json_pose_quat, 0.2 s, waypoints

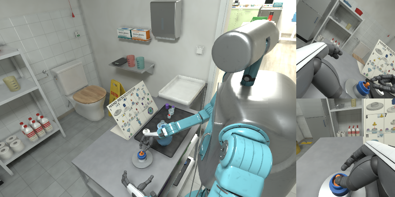R 474 -27 97, 29 68 -67, 92 -38 0, 9, tips 16 30 124, 16 63 126, 7 44 67. L 421 152 122, 19 -97 -17, -98 -19 0, 96, tips 15 25 115, 21 -119 116, 4 -120 117. Base. Camera 147 556 936, 34 -75 -57, -93 -37 -7
{"right": {"position": [0.474, -0.027, 0.097], "rotation": [0.224, -0.760, -0.508, -0.338], "gripper": 0.009, "thumb": [0.016, 0.030, 0.124], "index": [0.016, 0.063, 0.126], "middle": [0.007, 0.044, 0.067]}, "left": {"position": [0.421, 0.152, 0.122], "rotation": [0.411, 0.590, -0.486, 0.497], "gripper": 0.096, "thumb": [0.015, 0.025, 0.115], "index": [0.021, -0.119, 0.116], "middle": [0.004, -0.120, 0.117]}, "base": [0.000, 0.000, 0.000]}

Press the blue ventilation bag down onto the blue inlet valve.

{"right": {"position": [0.473, -0.029, 0.102], "rotation": [0.227, -0.760, -0.507, -0.337], "middle": [0.007, 0.044, 0.071]}, "left": {"position": [0.422, 0.152, 0.123], "rotation": [0.409, 0.590, -0.485, 0.500], "thumb": [0.016, 0.025, 0.115], "middle": [0.004, -0.119, 0.117]}}
